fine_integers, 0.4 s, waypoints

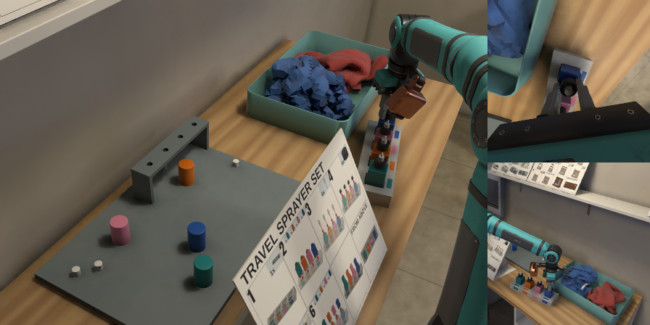R 496 -518 100, 0 0 -100, -61 -79 0, 28. Base. Camera 78 595 824, 49 -61 -63, -75 -66 5
49593,-51772,10035,29698,-10209,18,2798,0,0,0

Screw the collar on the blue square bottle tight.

49609,-51801,10079,31400,-1047,3,4298,16,0,-1
